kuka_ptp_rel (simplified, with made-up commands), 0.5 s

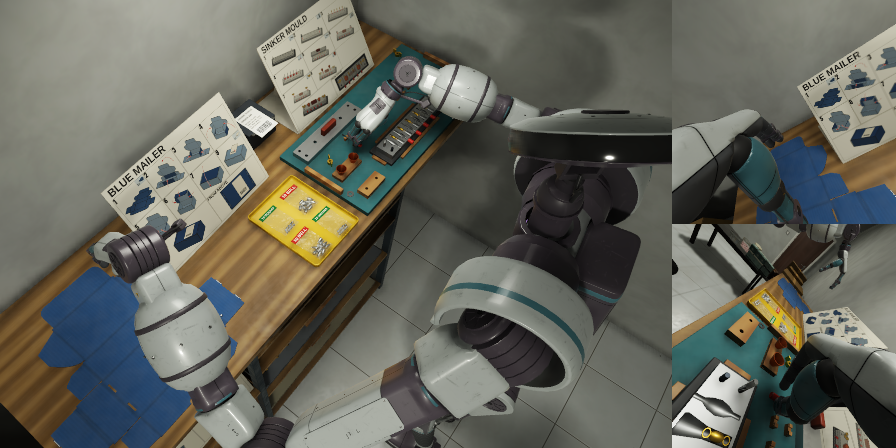R joints 13 51 -5 101 86 -69 -75, 577 -395 60, 30 3 -95, 20 97 10, 4, tips 21 40 153, 24 75 155, 9 54 92. L joints 46 43 -17 102 41 -89 21, 728 371 264, 0 0 -100, -100 0 0, 119, tips 21 13 152, 30 -130 154, 6 -130 154. Torso joints 568. Base. Camera 91 633 1342, 26 -47 -84, -86 -52 3

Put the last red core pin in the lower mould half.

R: PTP_REL {A1 -0.35, A2 -0.76, A3 -0.71, A4 -1.20, A5 -0.60, A6 0.76, A7 -2.00}
